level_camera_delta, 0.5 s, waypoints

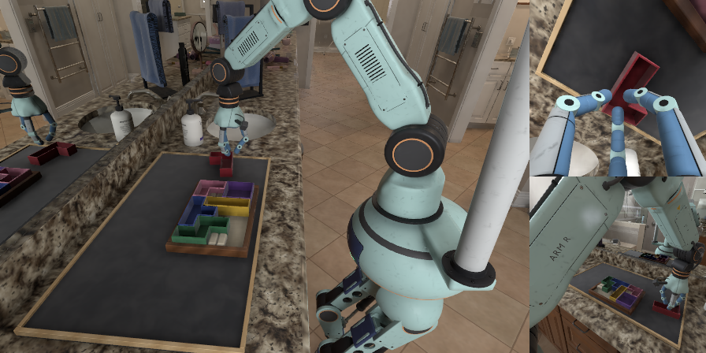R -103 444 875, -1 100 0, -100 -1 -6, 19, tips 0 -18 146, 15 9 146, -15 9 146. Base. Camera 1421, 1 53 85, 100 -2 0

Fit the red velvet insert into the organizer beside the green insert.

R501510503501500500499t500500500i500500500m500500500 B499501500
